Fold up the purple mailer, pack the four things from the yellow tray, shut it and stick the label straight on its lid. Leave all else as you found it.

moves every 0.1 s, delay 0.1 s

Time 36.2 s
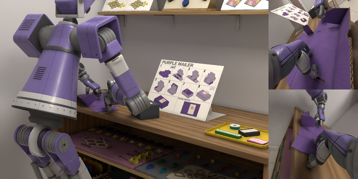C511 R463631761496597525473475593029t517516607i516575608m507544574r490541566e503597660 L437632824507600505410504544026t516482606i516425607m507457574r490459566e381571773

R499491502521503503500t499505499
R499489503521503503500t499505498
R498487505520503502500t500506498 Lt501503503
R498487507516503502500
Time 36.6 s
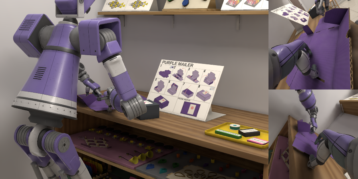C511 R463627761494585552477448583028t515517607i516575608m507544574r490541566e498599647 L437632824507600505410504544026t515482606i516425607m507457574r490459566e381571774

R497488509511502502500 Lt503502502
R496490511506501501500t502504499 Lt504502502
R495492513
R495495515 Lt505501502
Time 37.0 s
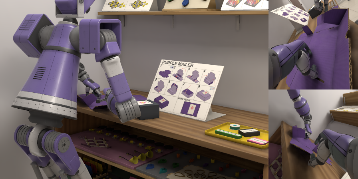C511 R463621763494576564480436574024t515520605i516575608m507544574r490541566e493601644 L437632824507600505410504544026t514482607i516425607m507457574r490459566e381571774

R494497516t503500501
R494501516t503498502 Lt505501502
R494504516 Lt506501502
Rt503495503
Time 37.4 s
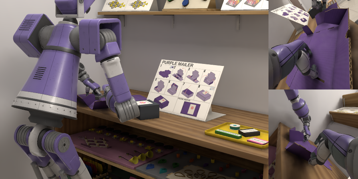C511 R461617767494575565480435573020t515524604i516575608m507544574r490541566e492602648 L437632824507600505410504544026t515482606i516425607m507457574r490459566e381571774

Rt503492504
R499509504t503489505
Lt505501502
R500500501t499499500i500497500
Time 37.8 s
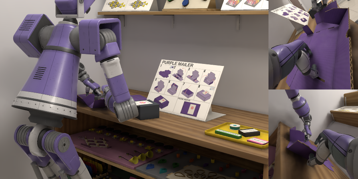C511 R460619770494576565480435574027t518518607i516575608m507544574r490541566e491603650 L437632825507600505410504544026t516482606i516425607m507457574r490459566e381571774

R499503499499500500500t498502499i501495500
R499505498498500500500i501495500
R500506498497500500500t499502499i501495500
R501505499496500499500i501495500
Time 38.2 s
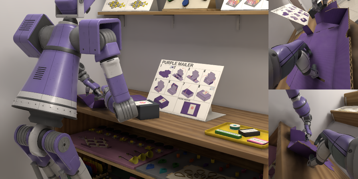C511 R460619770494576564480436574025t517517607i517571608m507544574r490541566e490603650 L437632825507600505410504544026t516481606i516425607m507457574r490459566e381571774

R501504499496500499500i500495500
R501504499497500499500i500495500
R501504499497499499500i500495500
R501504499496499498500i501495500
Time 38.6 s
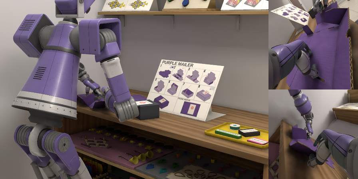C511 R460621768495579560479440577021t516518607i518565608m507544574r490541566e491603650 L437632825507600505411504544026t516481606i516425607m507457574r490459566e381571774

R501503499496500498500i501495500
R501503499497500499500i501495500
R501504499497500499500i500495500
R501504499497500499500i500495500
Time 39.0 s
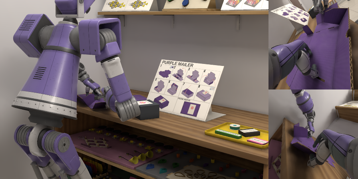C511 R460622768496582557478444580018t516518607i519558608m507544574r490541566e493602651 L437632825507600505411504544026t516481606i516425607m507457574r490459566e381571774

R501503499496500499500i501495500
R501503499497500499500t500503499i500498499
R501502499498500499500t501510498i501494496m500500498r500500498
Rt500502500i500498500m499500500r500499500
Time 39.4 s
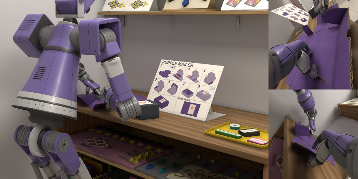C511 R461624767497585553477448582014t516519606i519553608m507544574r490541566e494602652 L437632825507600505411504544026t516481606i516425607m507457574r490459566e381571774

Rt500502500i500498500
Rt500507498i501494496m500500499r500500498
Rt502517494i503486490m500500497r500500497
Rt502516494i502487491r500500497
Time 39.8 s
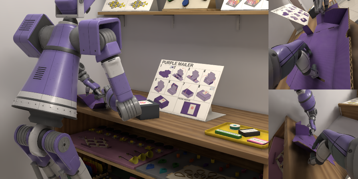C511 R461624766498585552476449583006t516525606i520548606m506543573r490540565e494602652 L437632825507600505411504544026t516481606i516425607m507457574r490459566e381571774

Rt502514495i502488492m500500497r500500497
Rt502515493i503486490m500500497r500500497
Ri504485488m500500497r500500497
R501501500t502513491m500500497r500501497
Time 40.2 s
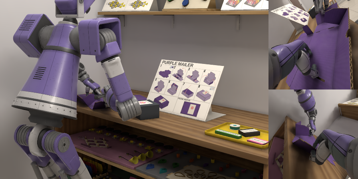C511 R461624766498585553476448582000t517533607i520547607m506544569r490540561e494602652 L437632825507600505411504544026t516481606i516425607m507457574r490459566e381571774

Rm500500497r500501497
hold
Ri504484486m500501497r500501498
hold
R501495503496501499500
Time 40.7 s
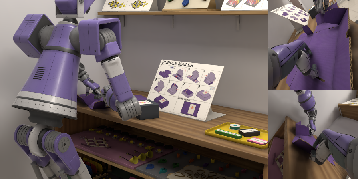C511 R461624766498585553476448582000t517533607i520548607m506544564r490541557e494602651 L437632825507600505411504544025t516481606i516425607m507457574r490459566e381571774

R499482507490501496500r500502499
R497474512485500494500
R494473516482500493500
R492476521481500493500
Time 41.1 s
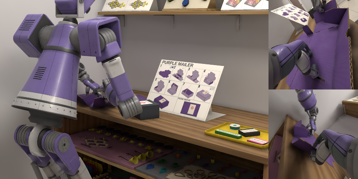C511 R460618768502590543475459588000t517534607i520547607m506545563r490543556e495601660 L437632825507600505411504544025t516481606i516425607m507457574r490459566e381571774

R490479525480500493500 Lt504502503
R490483529480500493500t502512492i504483485
R488486532481500492500
R488491532482500493500e485470560
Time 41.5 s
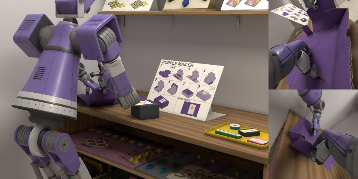C511 R457610777511598517472487595000t517534607i520548608m506545563r490544555e492596687 L437632824507600505411504544025t516481606i516425607m507457574r490459566e381571774

R489496530484500494500i505483483e489467552
R492499523489500495500e493472537
R497501512495501498500
R500502504
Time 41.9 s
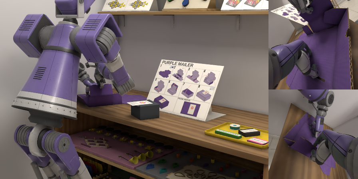C511 R452607787521598495471511595000t516534607i520548608m506545563r490544555e487583709 L437632824507600505411504544025t516481606i516425607m507457574r490459566e381571774

hold
hold
R507503491507500503500
R512505479514500505500
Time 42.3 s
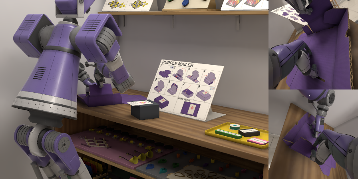C511 R452607788521598493471513595000t516534607i520548608m506545563r490544555e486582710 L437632824507600505411504544025t516481606i516425607m507457574r490459566e381571774

R516507472517500506500t502511493
R515509474517500507500 Lt504503503
R513511477517500507500
R511513479517500507500 L498510496
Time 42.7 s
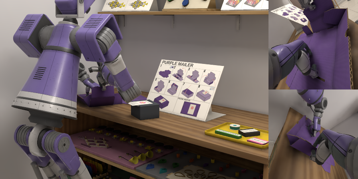C511 R456608779513598514471490595000t517534607i520547607m506545563r490544555e495592692 L438632824507600505411504544025t516481606i516425607m507457574r490459566e381571774

R513513482516498506500 L498499496
R516512485513496505500 L498484497t505503503
R522507489507491504500 L499469498
R528503492503486502500 L500460497t498499499
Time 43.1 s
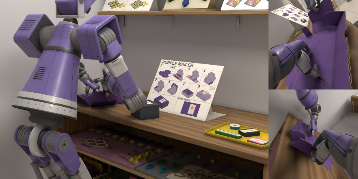C511 R461613772503593535470467590000t517534607i520547607m506545563r490544555e501597671 L437630823507600503411505545028t520484609i516425607m507457574r490459566e379571773

R532501494501484500500 L502470490499495500500t496498498
R533501495500484500500 L505481484499489500500
R532501495499484501500 L505493477499484500500e468509487
R533501495499484501500 L506498472500482499500t499499499e466509484
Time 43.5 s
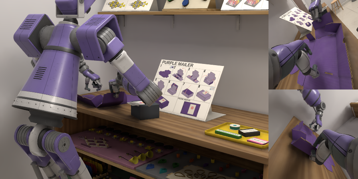C511 R473614770495593538452465580000t517534607i520547607m506545563r490544555e519586666 L438617820507600504407505538026t517482607i516425607m507457574r490459566e370570772

R533501495500485500500t501511493i505483482 L507500469500481499500
R533501496500485500500 L508500470500481499500
R533501496499484500500 L508501469499481499500
R532500496499484501500 L508501470499481500500
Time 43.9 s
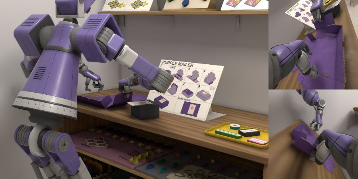C511 R486614768487593535436465568000t517534607i520547607m506545563r490544555e530572665 L441616808506600507401505511025t516481606i516425607m507457574r490459566e357574766

R532500496500484501500 L508500469499481500500
R530501496500484500500 L508500470499481500500
R527501496500486500500 L507500473500483499500
R521500497500489500500 L506500478500486499500
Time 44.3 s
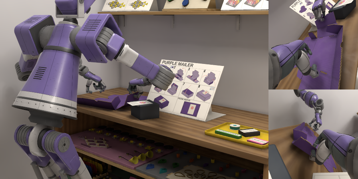C511 R500614766479593531422465552000t517534607i520547607m506545563r490544555e531570668 L444616795504600507401505484025t516481606i516425607m507457574r490459566e351577760

R512500499500494500500 L504500487
Rt500511493 L501501495499497500500
R500501500 L500501500
hold
